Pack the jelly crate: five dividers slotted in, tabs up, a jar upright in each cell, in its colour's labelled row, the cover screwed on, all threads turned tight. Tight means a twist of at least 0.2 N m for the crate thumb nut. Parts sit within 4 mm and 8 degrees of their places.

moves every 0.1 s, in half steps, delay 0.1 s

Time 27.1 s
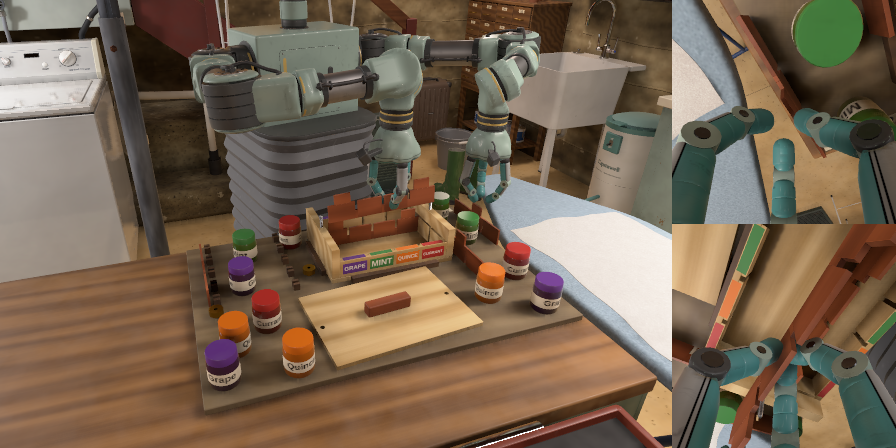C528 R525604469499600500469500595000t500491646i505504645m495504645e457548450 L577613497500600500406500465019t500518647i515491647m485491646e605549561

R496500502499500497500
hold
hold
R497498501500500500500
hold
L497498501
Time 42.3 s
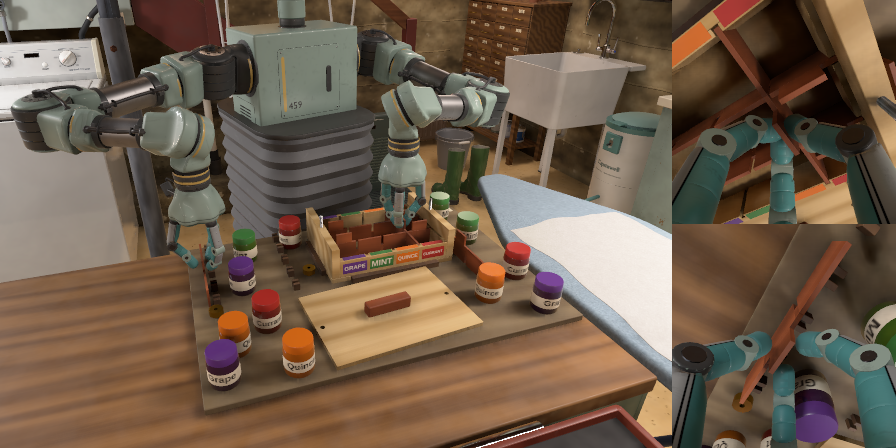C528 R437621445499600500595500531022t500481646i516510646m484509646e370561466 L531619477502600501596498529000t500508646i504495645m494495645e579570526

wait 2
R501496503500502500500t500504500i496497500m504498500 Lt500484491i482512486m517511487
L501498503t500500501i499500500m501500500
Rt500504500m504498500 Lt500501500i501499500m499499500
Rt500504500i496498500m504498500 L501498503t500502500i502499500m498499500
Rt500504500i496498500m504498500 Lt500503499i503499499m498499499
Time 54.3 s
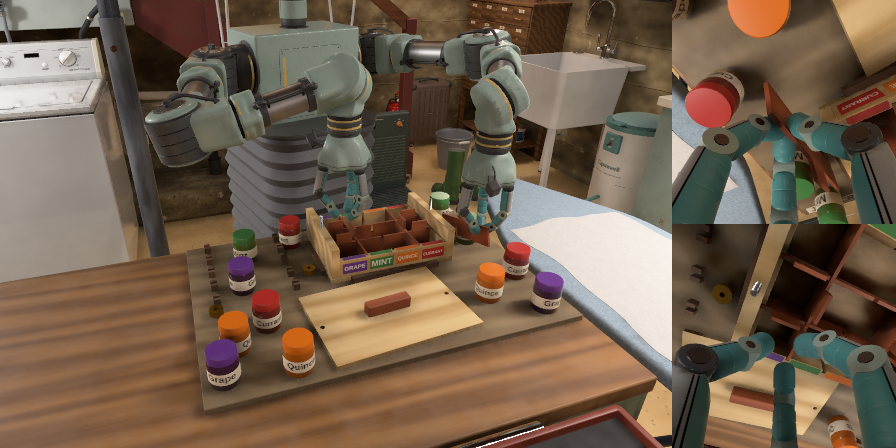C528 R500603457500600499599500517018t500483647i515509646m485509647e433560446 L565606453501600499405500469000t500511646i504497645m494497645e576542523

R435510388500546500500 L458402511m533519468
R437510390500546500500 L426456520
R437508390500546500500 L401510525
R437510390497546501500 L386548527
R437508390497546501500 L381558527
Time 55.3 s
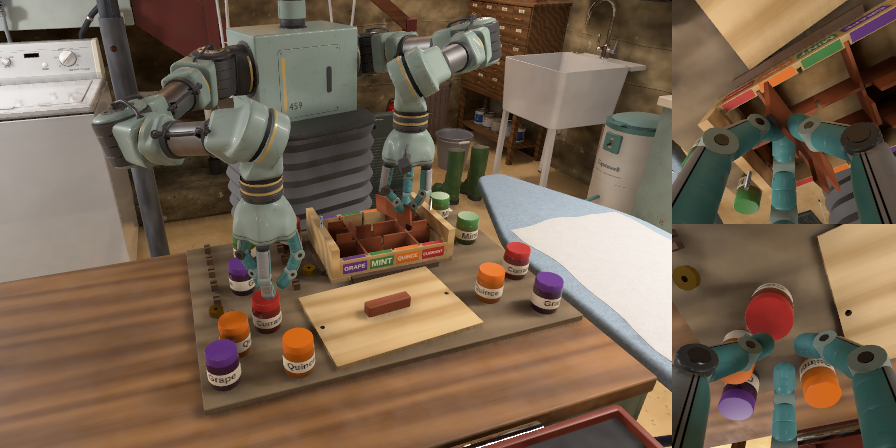C528 R471609406500600501585500447018t500483647i515509646m485509647e414560447 L528602460501600500405501469000t500511646i504497645m495497645e568538518

R443506396497544501500
R449504411497538501500
R462504433497530501500
R477500465
hold
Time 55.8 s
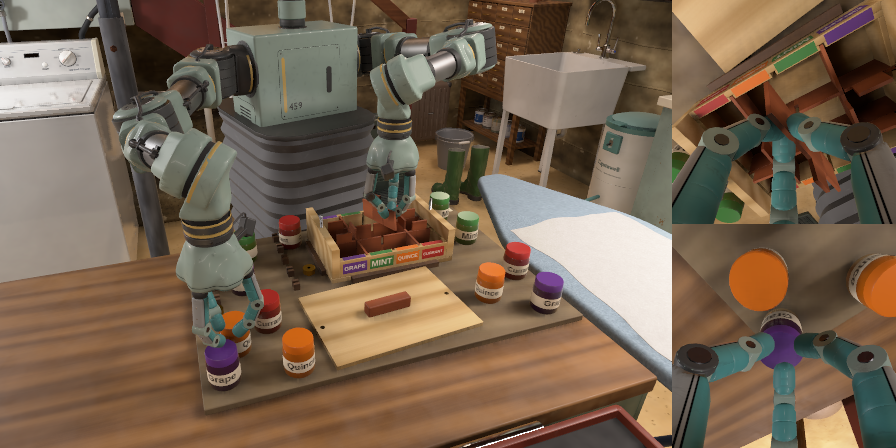C528 R458612383501600501564500423018t500483647i515509646m485509647e424558446 L523605461500600500405500469000t500511646i504497645m495497645e567540517

R499496502
hold
hold
hold
hold
R502496508 L502498504
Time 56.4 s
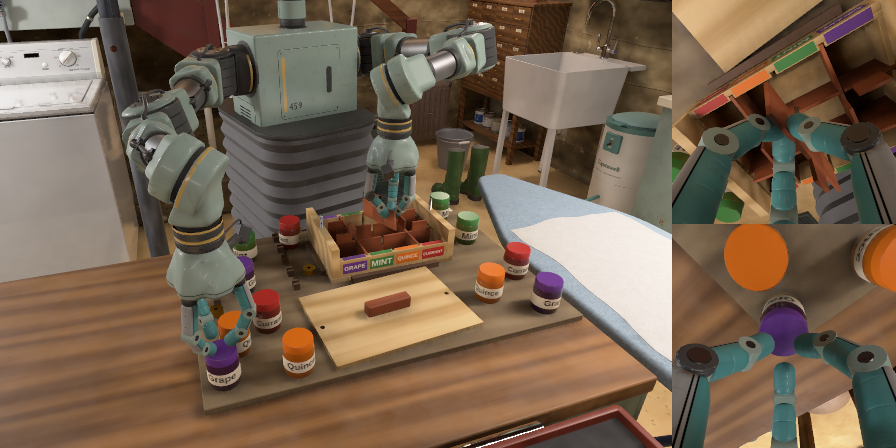C528 R457612381500600500562500422018t500483647i515509646m485509647e427557446 L523605461500600500405500469000t500511646i504497645m495497645e567540517

R501496510 L502498504
R501496510
hold
hold
hold
Rt500492500i507503500m493504500 L501494503
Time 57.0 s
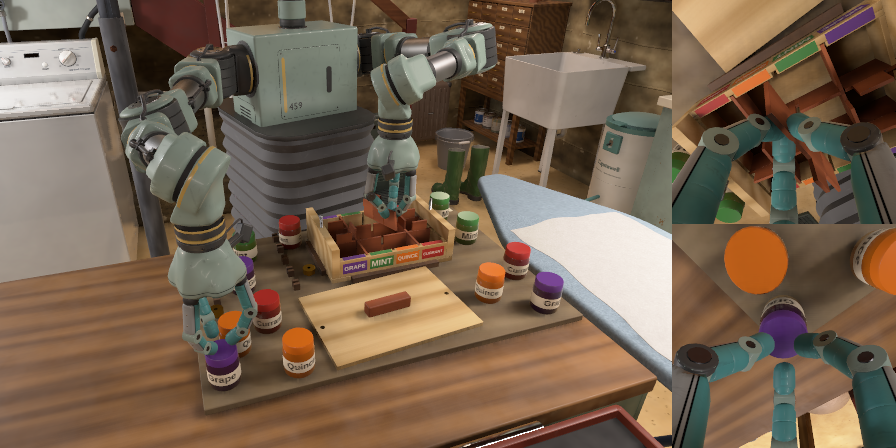C528 R458612382500600500562500422018t500483647i515509646m485509647e426558446 L524605461500600500405500469000t500511646i504497645m495497645e567540517

Rt500484500i514508500m486508500 L501492503
Rt500484500i515508500m485508500 L501498503503500502500
L501506503510500504500
L502516501516500505500
L502518501518500505500
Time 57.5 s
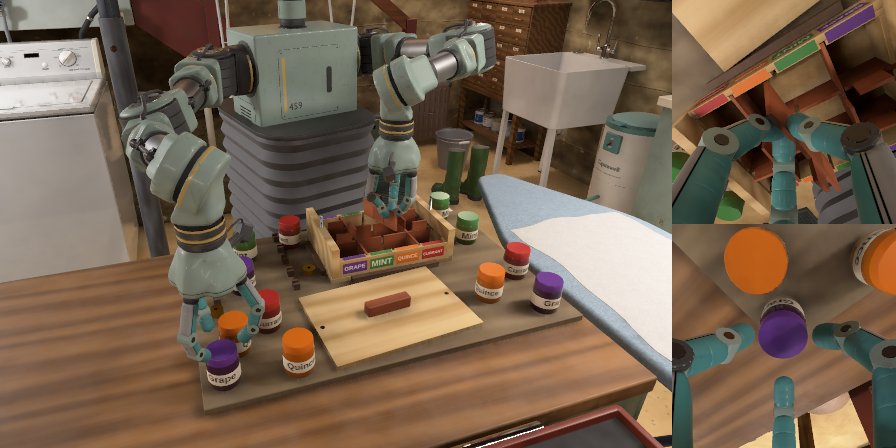C528 R458612382500600500562500422052t500466647i529517646m471517647e426558446 L524605461499600504405500469000t500511646i504497645m495497645e566540516

L502520501520500506500
L501520503519500507500
L502520501517500506500
L500518500517500506500
L501516503516500505500
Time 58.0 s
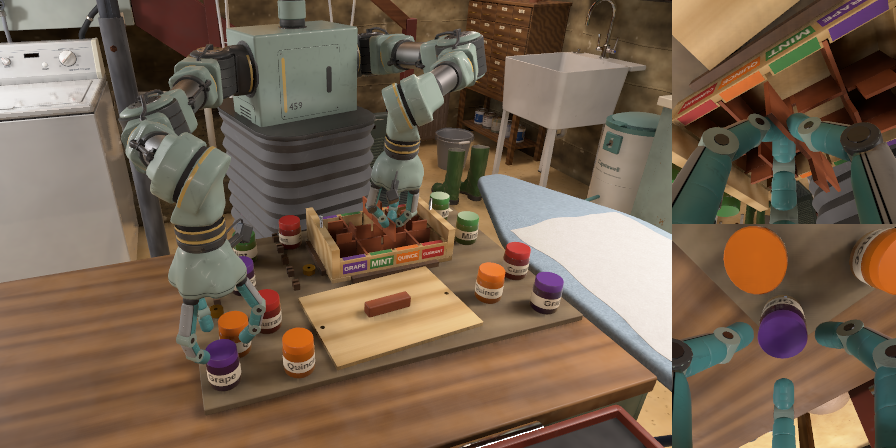C528 R458612381500600500562500422054t500465647i530518646m470517647e426558446 L524610461494598518405500469000t500511646i504497645m495497645e561543513

L499512502513500506500
hold
hold
L500498504
hold
hold
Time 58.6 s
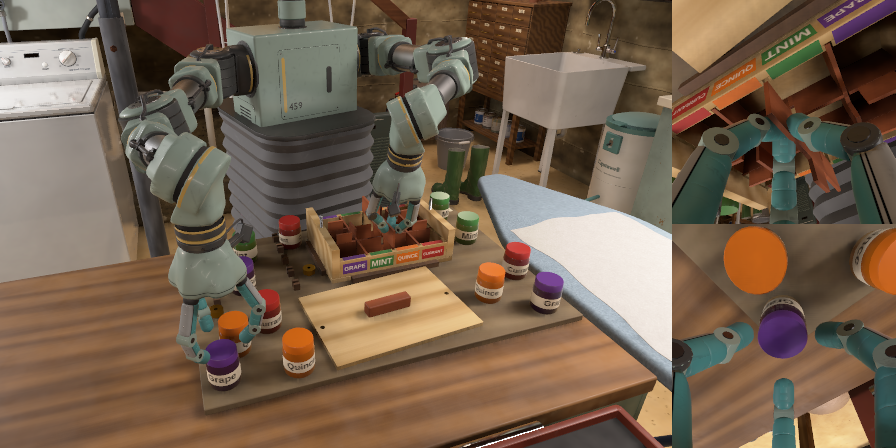C528 R458612382500600500562500422054t500465647i530518646m470517647e426558446 L524612460492596526405500469000t500511646i504497645m495497645e556546510

hold
hold
R498496506
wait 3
L501498506
L503500507
L503504507
L501508506
L500510504
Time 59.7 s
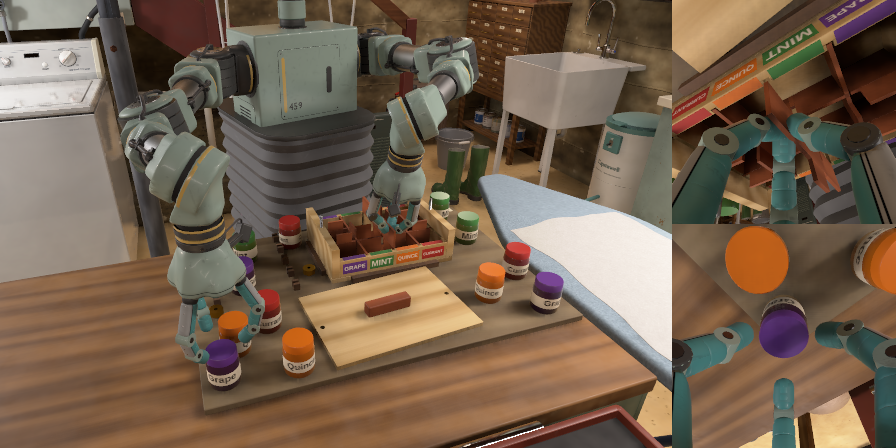C528 R457612382500600500562500422054t500465647i530518646m470517647e426558446 L524613461492596525405500469000t500511646i504497645m495497645e557546511

L500510504
Li469519468
hold
hold
L500496504
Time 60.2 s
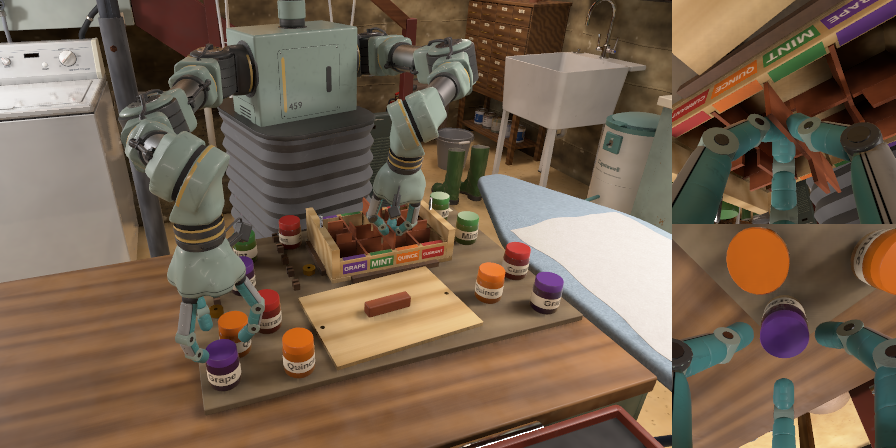C528 R457612382500600500562500422054t500465647i530518646m470517647e426558446 L524614461492596525405500469000t500510645i504497645m495497645e557547510

L500488504
L500486504
hold
hold
hold
hold
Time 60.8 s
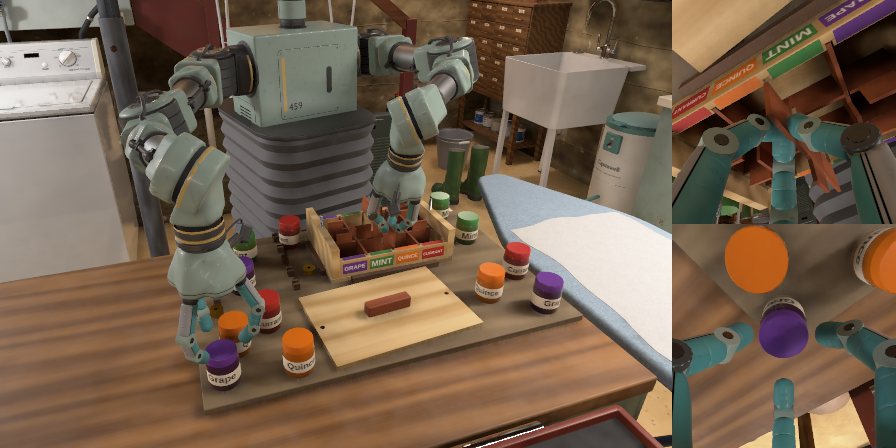C528 R457612381500600500562500422054t500465647i530518646m470517647e426558446 L524612461492596526405500469000t500510645i504497645m495497645e557546510

L500500504
L498504503
L498506503
hold
L501504503
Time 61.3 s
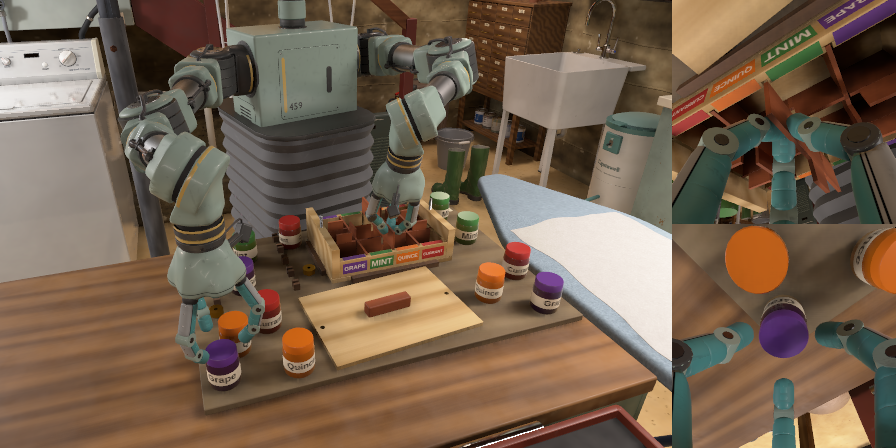C528 R457612381500600500562500422054t500465647i530518646m470517647e426558446 L523613460492596526405500469000t500510645i504497645m495497645e556546510

L500504504
L501506506
L501508506
hold
hold
